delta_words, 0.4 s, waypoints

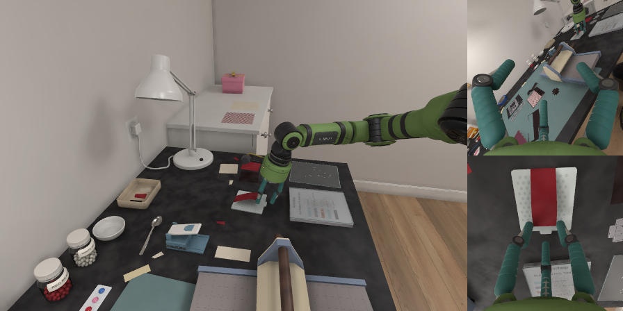R 96 524 682, -23 97 6, -24 -12 96, 45. L 311 300 51, -63 7 77, 77 16 62, 102. Camera 555, 0 48 88, 100 0 0

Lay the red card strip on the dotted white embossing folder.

R right 10 down 13 near 3 tipnear 2 tipright 7 open 11 L right 0
